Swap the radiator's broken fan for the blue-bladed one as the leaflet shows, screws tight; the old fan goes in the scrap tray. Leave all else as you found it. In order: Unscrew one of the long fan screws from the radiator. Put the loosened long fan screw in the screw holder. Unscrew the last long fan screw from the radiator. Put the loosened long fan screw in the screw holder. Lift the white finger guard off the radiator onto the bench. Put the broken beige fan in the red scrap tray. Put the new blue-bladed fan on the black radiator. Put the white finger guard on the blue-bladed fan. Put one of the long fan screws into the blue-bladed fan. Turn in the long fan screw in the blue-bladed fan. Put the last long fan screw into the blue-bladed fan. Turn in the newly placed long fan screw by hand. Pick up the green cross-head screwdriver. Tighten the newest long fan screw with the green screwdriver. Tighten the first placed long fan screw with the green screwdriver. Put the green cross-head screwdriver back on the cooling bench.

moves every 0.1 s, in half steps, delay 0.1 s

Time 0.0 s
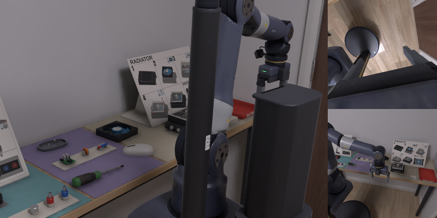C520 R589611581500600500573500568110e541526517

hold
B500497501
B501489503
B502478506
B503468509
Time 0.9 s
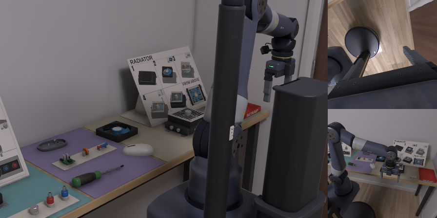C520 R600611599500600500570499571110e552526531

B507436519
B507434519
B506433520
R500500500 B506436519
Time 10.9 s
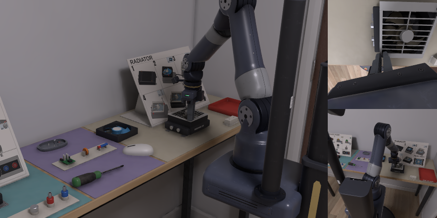C520 R531654650500600500527500596008e560533601

R500500500499382502500
R500500500500380500500
R500500500502380501500
R500500500502382501500
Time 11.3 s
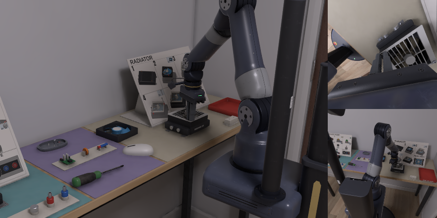C520 R531654650500600500443500582008e560533602

R500500500502380501500
R500500500500382500500
R501500498499380502500
R501502498499398502510
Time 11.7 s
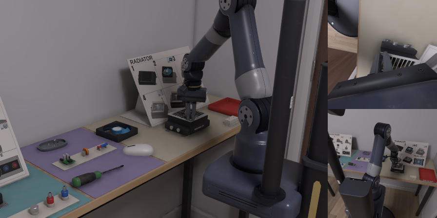C520 R531654650500600500400500507008e560533601

R500502500500444500508
hold
hold
R501498498500518500500
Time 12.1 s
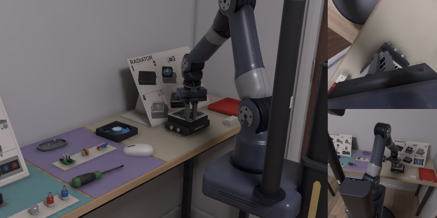C520 R531654650500600500404500471016e559533602

R501498498500564500500
R501498498500602500500
R502500501500618500500
R502500501500620500500
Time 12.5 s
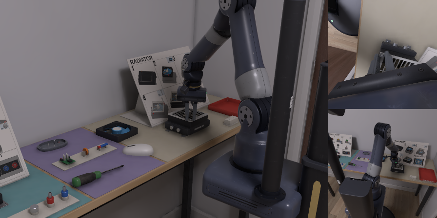C520 R531654650500600499403500524016e560533602

R500500500500620500500
R501498498500620500500
R501498498500618500500
R501500498501618498500
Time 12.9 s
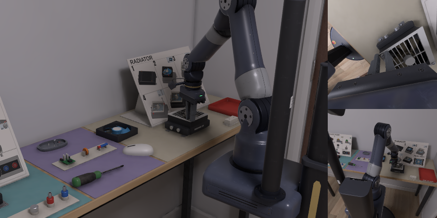C520 R531654650499600500458500591016e560533602

R500500500501620498500
R500500500500618500500
R502500501499618502500
R503500499500618500500
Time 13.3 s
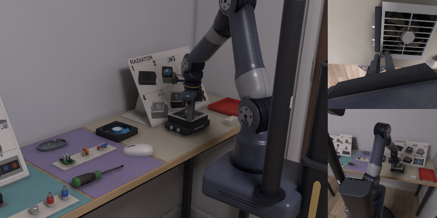C520 R531654650500600501544500590016e560533601

R501498498500620500500
R501498498500618500500
R500500500500618500500
R500500500500618500500
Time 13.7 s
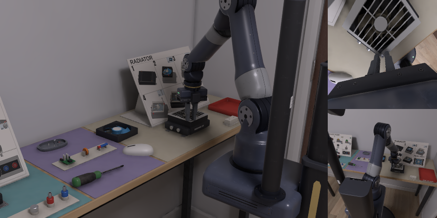C520 R531654650500600501597500522016e560533601

R500500500500620500500
R503498499500618500500
R501498498500618500500
R500498500500620500500
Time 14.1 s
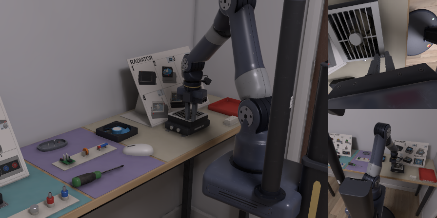C520 R531654650500600500579500438016e560533601

R500500500500620500500
R503500499500620500500
R501500498500618500500
R500500500500618500500
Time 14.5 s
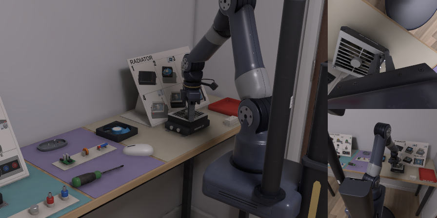C520 R531654650500600500501500400016e560533602

R500500500500620500500
R500498500500600500500
R500498500501556498500
hold
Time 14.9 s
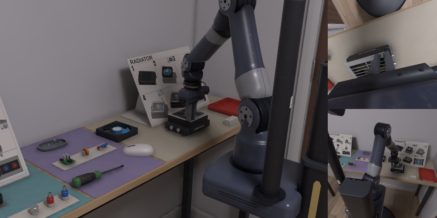C520 R531654650500600499431499428016e560533602

hold
hold
R503500499500500500484
hold
hold
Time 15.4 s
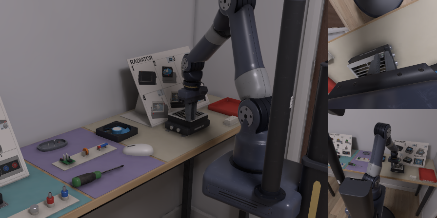C520 R531654650501600500429500430012e560533602

hold
hold
hold
R500498500499480502500
R500498500499436502500
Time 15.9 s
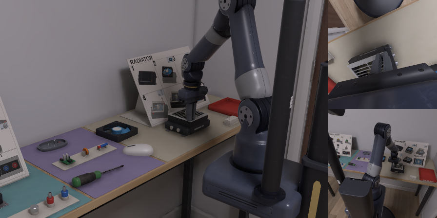C520 R531654650500600500430500429008e560533602

R500498500502398501500
R500498500502382501500
R500498500500382500500
R500498500500382500500
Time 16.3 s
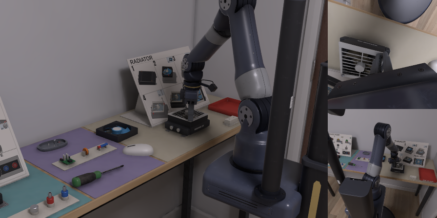C520 R531654650500600500497500400008e560533601

R500498500499380502500
R500498500499380502500
R500498500500382500500
R500498500500382500500
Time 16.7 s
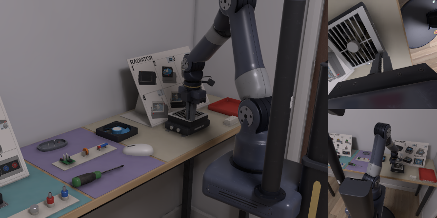C520 R531654650500600500576500435008e560533602

R500498500500382500500
R501498498499380502500
R501498498499380502500
R501498498500382500500
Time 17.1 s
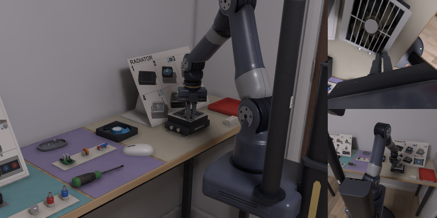C520 R531654650500600500598500518008e560533601

R501498498500382500500
R501498498500380500500
R501498498500380500500
R501498498500382500500
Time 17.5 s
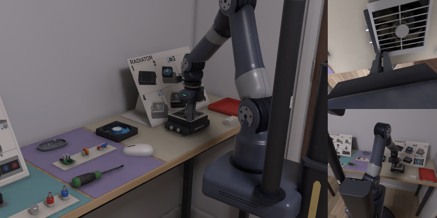C520 R531654650500600500548500588008e560533601

R501498498500380500500
R501498498499380502500
R501498498499380502500
R500498500500382500500
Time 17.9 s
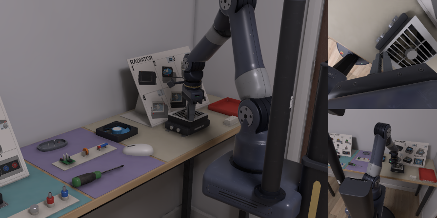C520 R531654650499600500462500592008e560533601

R500498500500382500500
R500498500502380501500
R500498500502382501500
R500498500500380500500
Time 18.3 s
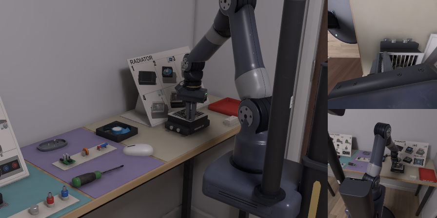C520 R531654650500600500404500528008e560533602

R500498500499398502510
R500498500499446502508
R501498498500484500500
hold
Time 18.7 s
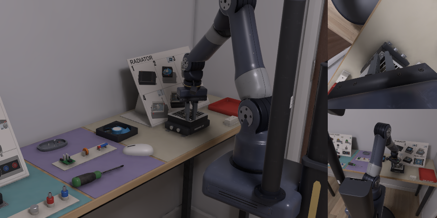C520 R531654650500600499404500471016e560533602

R501500498500518500500
R502500501500564500500
R502500501500602500500
R500498500500616500500
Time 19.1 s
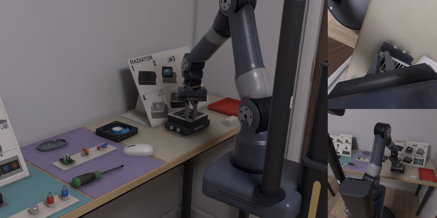C520 R531654650500600499400500502016e560533602

R501498498500620500500
R501500498501620498500
R500500500501620498500
R500500500500620500500
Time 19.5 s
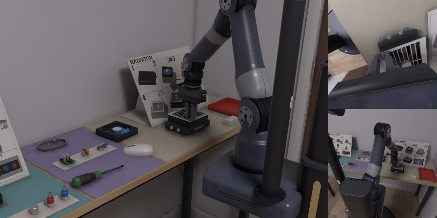C520 R531654650500600500439500579016e560533601

R501500498500620500500
R503500499500618500500
R500498500500618500500
R500498500500620500500
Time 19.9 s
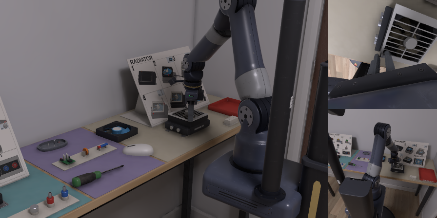C520 R531654650500600500523500597016e560533601

R501498498500620500500
R503500499500618500500
R502500501500618500500
R500500500500620500500
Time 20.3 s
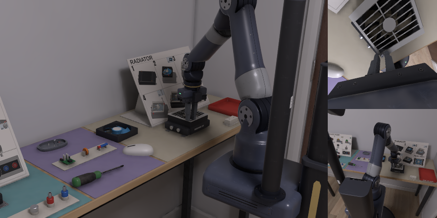C520 R531654650500600501590500543016e560533601

R501500498500620500500
R501500498500618500500
R500498500500618500500
R500498500500618500500
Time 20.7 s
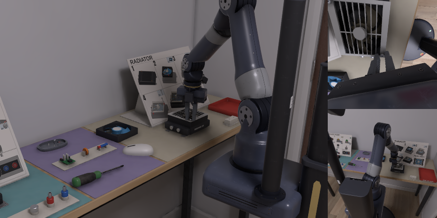C520 R531654650500600500590500457016e560533601

R503500499500620500500
R503500499500620500500
R500498500500620500500
R500498500500618500500
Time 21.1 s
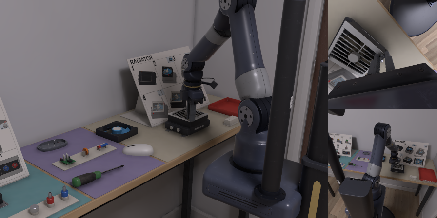C520 R531654650500600500522500403016e560533601

R500500500500618500500
R501500498500618500500
R500500500501600498500
R500498500501554498500
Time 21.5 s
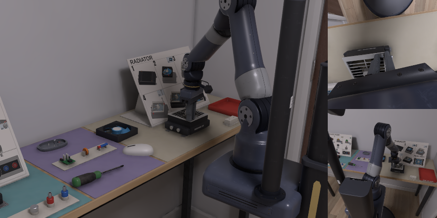C520 R531654650500600499440499420016e560533601

R500498500500516500500
hold
hold
R501500498500500500484
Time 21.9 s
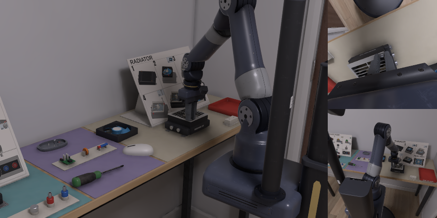C520 R531654650500600500429500430016e560533601

hold
hold
hold
R501500498500480500500
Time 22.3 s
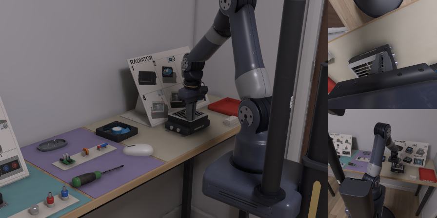C520 R531654650500600500429500430008e560533601

R500500500500436500500
R500500500500398500500
R500500500499384502500
R500500500499380502500
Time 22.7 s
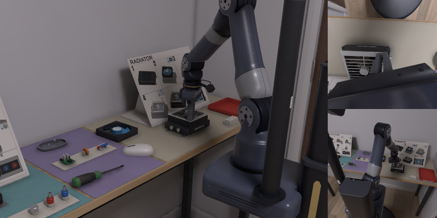C520 R531654650501600500475500403007e560533601

R500500500500382500500
R500500500502382501500
R500500500499380502500
R500500500499382502500
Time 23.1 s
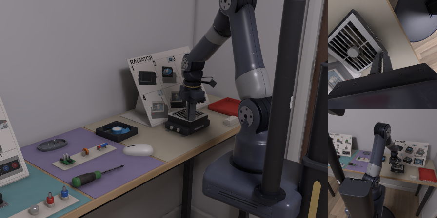C520 R531654650500600501559500420007e560533601

R500500500500382500500
R500500500500382500500
R500500500500382500500
R500500500500382500500
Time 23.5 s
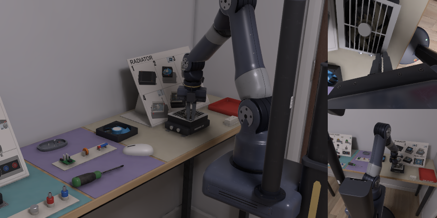C520 R531654650500600500600500496007e560533601

R500500500499380502500
R500500500499382502500
R500500500500382500500
R500500500502380501500
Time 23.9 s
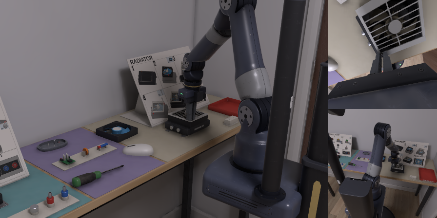C520 R531654650500600500567500574007e560533601

R500500500502380501500
R500500500500382500500
R500500500500382500500
R500500500500382500500
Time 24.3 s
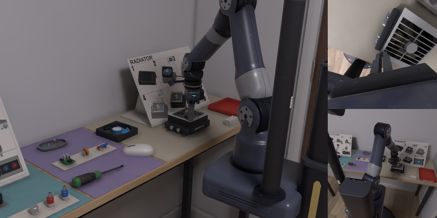C520 R531654650500600500484500599007e560533601

R500500500500382500500
R501502498500380500500
R501502498499382502500
R501502498499382502500
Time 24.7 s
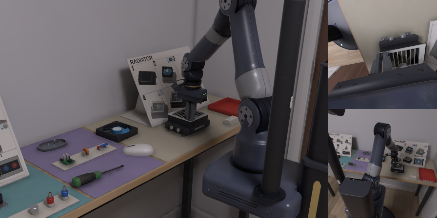C520 R531654650500600500413500549007e560533601

R501502498500382500500
R500502500500400500510
R500502500500444500508
R501502498500482500500
